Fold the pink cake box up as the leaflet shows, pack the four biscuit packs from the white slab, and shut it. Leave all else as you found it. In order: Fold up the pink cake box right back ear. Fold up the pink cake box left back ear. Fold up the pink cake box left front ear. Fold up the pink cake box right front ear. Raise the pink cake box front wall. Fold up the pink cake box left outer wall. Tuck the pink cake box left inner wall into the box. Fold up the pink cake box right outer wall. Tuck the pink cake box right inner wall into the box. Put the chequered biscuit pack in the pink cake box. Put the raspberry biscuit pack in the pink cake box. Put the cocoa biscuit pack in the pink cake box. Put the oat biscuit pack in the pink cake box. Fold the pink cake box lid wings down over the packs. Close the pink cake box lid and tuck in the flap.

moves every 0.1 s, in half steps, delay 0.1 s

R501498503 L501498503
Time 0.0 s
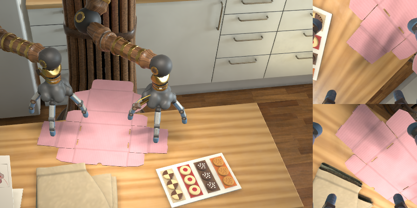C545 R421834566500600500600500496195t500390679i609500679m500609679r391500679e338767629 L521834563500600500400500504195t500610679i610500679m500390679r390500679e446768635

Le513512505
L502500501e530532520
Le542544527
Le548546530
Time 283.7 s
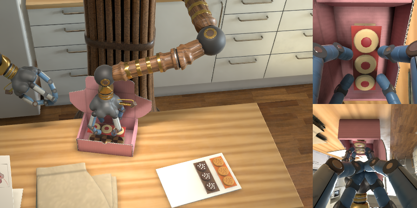C545 R414824575576564493552446566004t500487678i512498679m501510678r489499678e313774673 L470851565500600499564500423068t500546677i541498676m503458676r457504676e567750588

hold
hold
Ri496500498
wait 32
Rm500497498
hold
hold
hold
hold
hold
Rm500496498
hold
hold
hold
hold
hold
hold
hold
hold
hold
hold
hold
hold
hold
hold
L501524503
Rt500500499i498500498m501499499r502500499 L501552503
Rt500496500i504500499m501505500r496499500 L502562504
Rt500492500i509500500m501510500r491499500 L501556503e484530504
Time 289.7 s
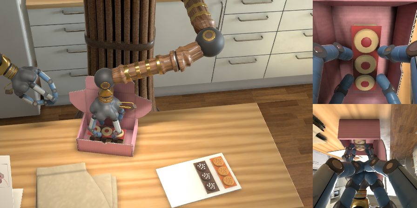C545 R414824575576564493552446566005t500486678i513498678m502511678r489499678e313774673 L469859565500600500564500423068t500546677i541498676m503458676r457504676e565756589

Rt500493501m500510501r491499501 L502542501e489520503
Ri506501501m500507501r493500501 L502528504e494516503
Rt500499501i502501501m499503501r497501501 L502514504e496510502
Rt500501500m499500500r500501500 L503512502m497507498
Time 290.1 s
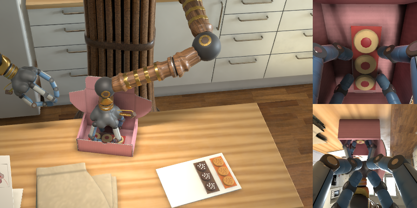C545 R414824576576564493552446566022t500479678i521498679m502520679r480498679e313774673 L469867565500600499564499423068t500545676i541498676m503458676r457504676e564759589

Ri499501500 L503512502t500501500i499502500m497502500r504496499
Rm499499500 Lt500505502i507503502m497494502r495496501
Rt500501500r501501500 Lt500509503i512503503m496489503r490496503
Lt500510503i513503503m496488503r488496503
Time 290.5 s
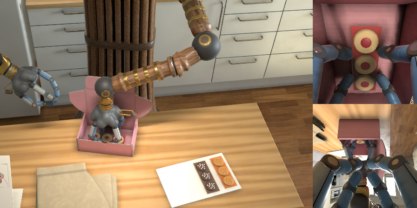C545 R414824576576564493552446566021t500480678i520499679m501520679r480499679e313774673 L469867565500600499564499423070t500546676i544498677m503456676r456503676e564759589

Ri499500500 Lt500511503i511502502m497489502r489497502
Rt500501500i498501500m499499500 Lt500506502i505501501r495499501
Lt500501500i501500500m500499500r499500500
L502492504t500498500
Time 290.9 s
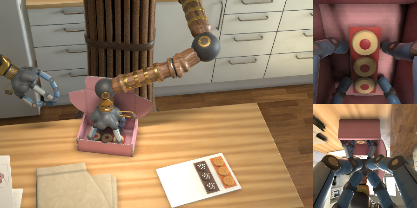C545 R414824575576564493552446566019t500481679i519500679m500519679r481500679e313774673 L469869565500600499564499423093t500557680i556501679m499444679r444499679e564759589

L502474504
L502450501t500500499i500499500m501500500r500501500
L504422498t500501500
L509408492500496500500t500502500i501500500m500499500r499500500e519446490
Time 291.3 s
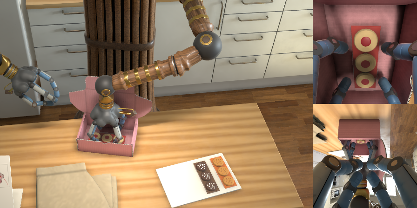C545 R414824575576564493552446566018t500481678i518500679m500519679r481500679e313774673 L469861565500600499564499423091t500555679i555500679m500445679r445500679e566754588

L537422484500486500500
L566448478502476501500
L589474473502470501500i501500500m500499500r499500500
L598492471500466500500e565492531
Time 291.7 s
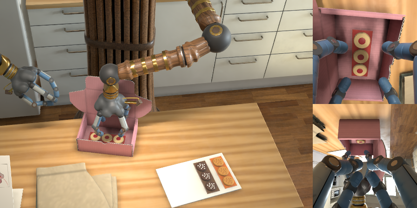C545 R414824575576564493551446566018t500481678i518500679m500519679r481500679e313774673 L479846561499600499574500432093t500556679i556500679m500444679r444500679e578747592

L599500472501464498500e560496532
L598500471501464498500e559498534
L598500471500464500500e555496534
L598498471500464500500
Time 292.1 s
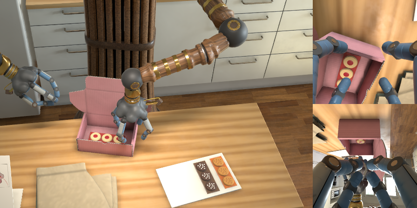C545 R414824575576564493552446566018t500481678i518500679m500519679r481500679e313774673 L501846554500600499589500455093t500556679i556500679m500443679r443500679e593746600

L597498472500464500500
L594500473500464500500
L584500474500464500500
L572498474500466500500e523498520
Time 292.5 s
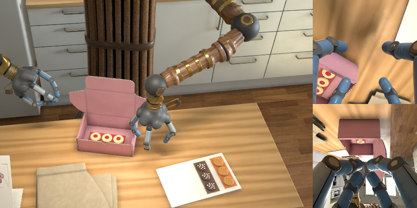C545 R414824575576564493552446566018t500481678i518500679m500519679r481500679e313774673 L521846547500600499598500481093t500556679i556500679m500443679r443500679e603747608

L562498476499466497500
L555498476499464497500
L549500479500464500500
L548500481500464500500
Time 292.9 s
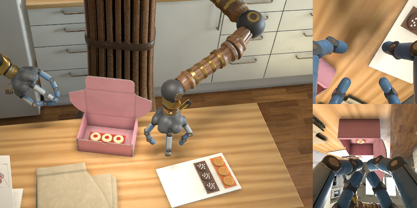C545 R414824575576564493552446566018t500481678i518500679m500519679r481500679e313774673 L534846541500600500600500509093t500556679i556500679m500443679r443500679e607747612

L548500481498466499500
L546498480498466499500e504502505
L546498480500464500500e502500501
L544498479500464500500
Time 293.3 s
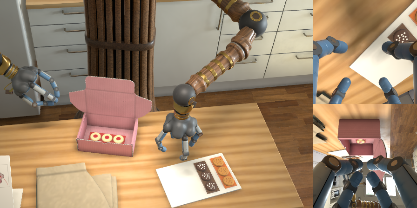C545 R414824575576564493552446566018t500481678i518500679m500519679r481500679e313774673 L545846537500600500594500535093t500556679i556500679m500443679r443500679e610748615

L544500479498466499500
L546500480498466499500
L548500481500464500500
L546498480500464500500e498502499
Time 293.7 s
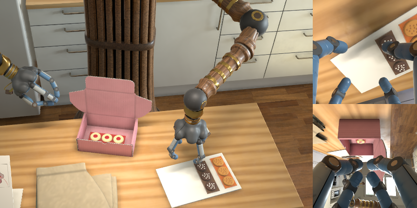C545 R414824575576564493552446566018t500481678i518500679m500519679r481500679e313774673 L555846532500600500581500559093t500556679i556500679m500443679r443500679e611750617

L547498478498464499500e498500496
L547498478498464499500e496502495
L546502480500466500500
L543506481500466500500
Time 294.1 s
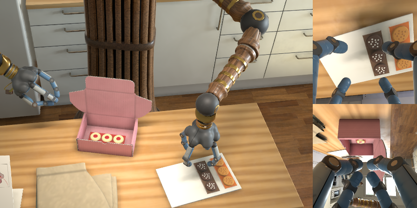C545 R414824575576564493552446566018t500481678i518500679m500519679r481500679e313774673 L565846527500600500561500579093t500556679i556500679m500443679r443500679e611750617

L540526482498468499500
L534546485498472499500
L520554493498484499500
L507546500e483522490
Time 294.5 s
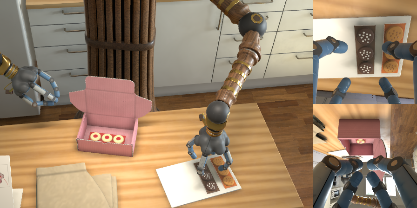C545 R414824575576564493552446566018t500481678i518500679m500519679r481500679e313774673 L573854523500600501542500591093t500556679i556500679m500443679r443500679e608756617

L501528503
hold
L498498503500500500500
hold
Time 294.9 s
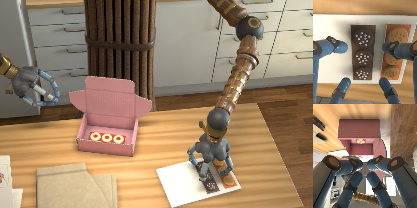C545 R414824575576564493552446566018t500481678i518500679m500519679r481500679e313774673 L574859522501600500542500591093t500556679i557500679m500443679r443500679e608757616

L499502502
L496524500500504500500
L494544499500506500500
L496550500
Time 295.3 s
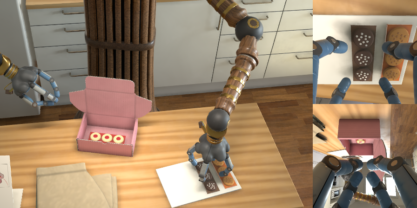C545 R414824575576564493552446566018t500481678i518500679m500519679r481500679e313774673 L573863522500600500543499590093t500556679i557500679m500443679r443500679e605760615

L499540502
L501522503498500499500
hold
Lt500494500i494500500m500505500r505500500
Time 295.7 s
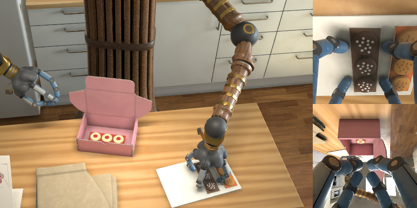C545 R414824576576564493552446566018t500481678i518500679m500519679r481500679e313774673 L573869522500600500544500590093t500556679i557500679m500444678r444500679e604763615

Lt500488500i489500500m500511500r511500500
Lm500511500r512500500
L501504503t500495499i493500499m500506499r507500499
Lt500493497i488500497m500511497r510500497
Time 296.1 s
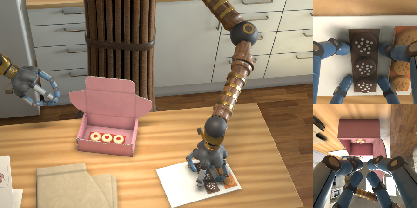C545 R414824575576564493552446566018t500481678i518500679m500519679r481500679e313774673 L573869522500600500544500590079t500548680i551500679m500450679r450500679e603763615

Lt500489495i482500494m500517494r516499494
L501500503i483501495m499516495
L501492503m498514496
L501472503i484503495m497513496r513497496e504480493
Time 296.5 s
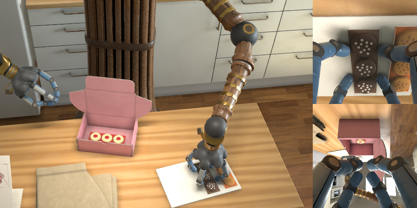C545 R414824575576564493552446566018t500481678i518500679m500519679r481500679e313774673 L573869522500600500544500590074t500546678i549498678m502453678r453502678e604763615

L501444503i485504495e514466496
L498420503500502500500i485505496r513496496e517460498
L494406506500506500500e521452500
L481418512500514500500
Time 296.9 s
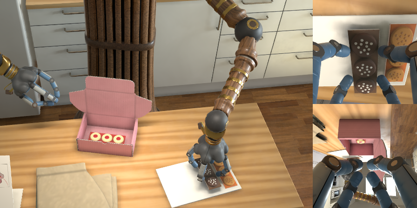C545 R414824575576564493552446566018t500481678i518500679m500519679r481500679e313774673 L572856522501600500545500589074t500547678i549498678m502453678r453502678e609754616

L466448520502526501500
L455476523502534501500i485506495m496513496r513495496
L454490524502536501500
L454496524500536500500
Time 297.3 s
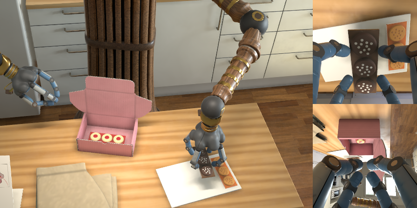C545 R414824575576564493552446566018t500481678i518500679m500519679r481500679e313774673 L565847526501600500562500578074t500547678i549498678m502453678r453501678e611750617

L456496525500536500500e493494489
L456498525502536501500i485507495m495513496e491492488
L456498525502536501500e489496487
L454498524500534500500e492498491
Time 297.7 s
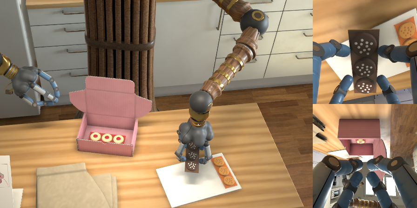C545 R414824575576564493552446566018t500481678i518500679m500519679r481500679e313774673 L555846531501600500581500558074t500547678i549499678m502453678r453501678e610748616

L454498524500534500500i485508495r513494496e492498491
L453498526502536501500e487498486
L455498527502536501500
L456498525500536500500
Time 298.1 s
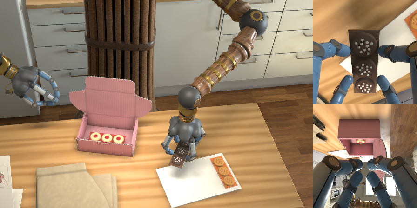C545 R414824575576564493552446566018t500481678i518500679m500519679r481500679e313774673 L544846536501600500594499534074t500547678i549499678m502453678r453501678e609748614

L456498525500536500500
L454496524502534501500
L454498524501534503500i485509495m494513496r512493496e483494481
L448498526499536502500
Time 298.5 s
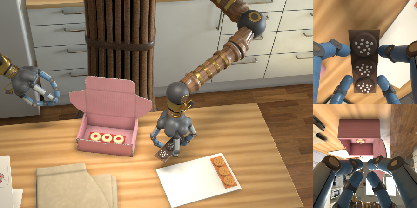C545 R414824575576564493552446566018t500481678i518500679m500519679r481500679e313774673 L534846541500600500600500507074t500547678i549499678m502453678r453501678e606747611

L446498527500536500500
L435498529500536500500
L423498530500534500500
L415500532500534500500i485510495m493513496e453500462
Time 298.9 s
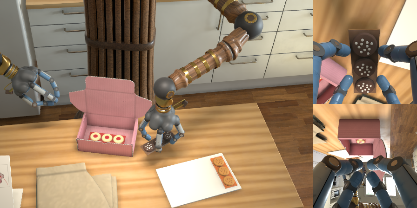C545 R414824575576564493552446566018t500481678i518500679m500519679r481500679e313774673 L521846547500600499598500479074t500547678i549499678m502453678r453501678e601747606

L407500534500536500500e448498459
L404498535499536502500e442506460
L404500535501536503500e438506460
L405500533502536501500
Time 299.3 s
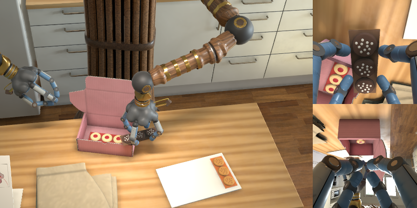C545 R414824575576564493552446566018t500481678i518500679m500519679r481500679e313774673 L500846554500600499589500454074t500547678i549500678m502453678r453501678e589746597

L405498533500536500500t501491497m492513496r512492496
L404500535499534502500
L406502536499534502500e425504466
L425512531499528502500
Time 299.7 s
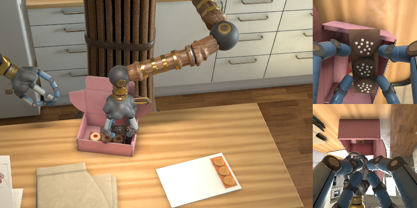C545 R414824575576564493552446566018t500481678i518500679m500519679r481500679e313774673 L478847561500600500573500432075t500547678i549500678m502453678r453501678e573748589

L456526521499518502500
L483526513t501491497m491513496
L499512506
L502502504500500500500
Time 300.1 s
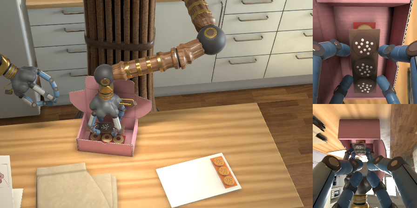C545 R414824575576564493552446566018t500481678i518500679m500519679r481500679e313774673 L469851565500600499564500424075t500547678i549500678m502453678r453501678e567750588

L503498502
hold
hold
L501520503
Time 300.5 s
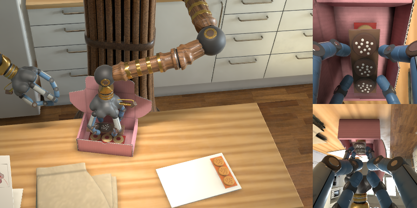C545 R414824575576564493552446566018t500481678i518500679m500519679r481500679e313774673 L469851565500600500564500423075t500547678i549500678m501453678r453501678e567750588

L502540504
L502548504t501491497m490513496r513491496
L501546503
L502536501e489518503
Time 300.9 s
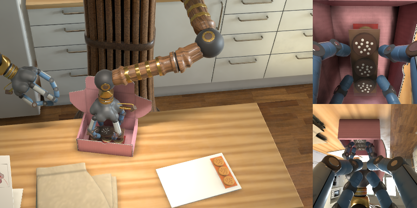C545 R414824575576564493552446566018t500481678i518500679m500519679r481500679e313774673 L469860565500600500564500424075t500547678i549500678m501453678r453501678e565756589

L503526502e491508499
L503514502e495510501
L501506503t501493498i488507496m493510497r510496497e497506501
Lt500498499i496503499m497503499r503498499e496502500
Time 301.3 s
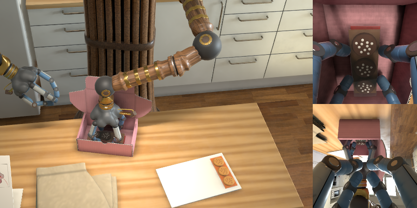C545 R414824575576564493552446566018t500481678i518500679m500519679r481500679e313774673 L469865565500600500564500423075t500547678i549500678m501453678r452501678e564758589

Lt500501500i501500500m500499500r499500500
Lt500501500i501500500m500498500r499499500
Lt500502500i502500500m499498500r498499500
Lt500502500i502501500m499497500r497499500
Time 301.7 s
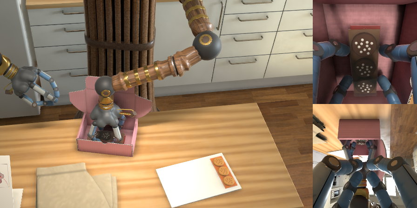C545 R414824575576564493552446566018t500481678i518500679m500519679r481500679e313774673 L469865565500600500564500423079t500549678i551499678m502451678r451502678e564758589

Lt500502500i502501500r497499500
Lt500502500i502501500m499498500
L503494502t500501500
L503474502t500501500i500501500m500499500
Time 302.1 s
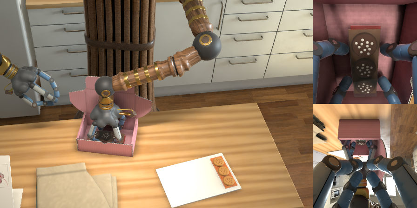C545 R414824575576564493552446566018t500481678i518500679m500519679r481500679e313774673 L469865565500600500564500423083t500552678i553500678m501449678r448501678e564758589

L502450501t500503501i502500501m499497501r497499501
L506424497m499496501
L518414492500494500500t500504501i503500501m499496501r496499501e525450493
L549432482500482500500i502500500m500497500
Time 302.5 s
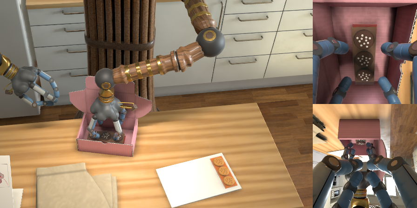C545 R414824575576564493551446566018t500481678i518500679m500519679r481500679e313774673 L471851564500600499566499425090t500555679i555500679m500445679r445500679e569750588

L582464478500472500500t500502500m500498500
L600486479502466501500
L605496477502464501500r499500500e573496537
L604500479500464500500e566494538
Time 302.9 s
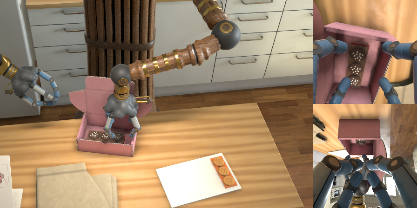C545 R414824575576564493552446566018t500481678i518500679m500519679r481500679e313774673 L491846559499600499582500443093t500557679i556500679m500444679r444500679e585747595

L602498478501464498500e562498540
L600498479501464498500e560498541
L601500477500466500500e555496541
L602500478500466500500e551496540
